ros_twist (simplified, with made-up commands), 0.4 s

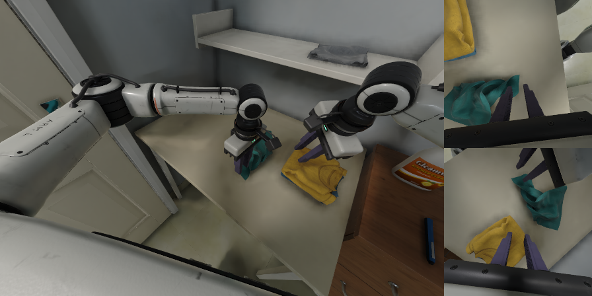R 492 -150 931, 28 8 -96, 90 31 30, 31. L 449 24 853, 3 -2 -100, -86 51 -3, 28. Base. Head 14 49. Camera 146 19 1290, 64 16 -75, 25 -97 0

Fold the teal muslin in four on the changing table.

right_twist: {linear: {x: 0.000, y: 0.000, z: 0.000}, angular: {x: 0.00, y: 0.00, z: 0.00}}
right_gripper: {position: 0.031}
left_twist: {linear: {x: -0.016, y: -0.025, z: -0.011}, angular: {x: 0.00, y: 0.00, z: 0.63}}
left_gripper: {position: 0.031}
cmd_vel: {linear: {x: 0.000, y: 0.000}, angular: {z: 0.000}}
head: {pan: 0.00, tilt: 0.00}
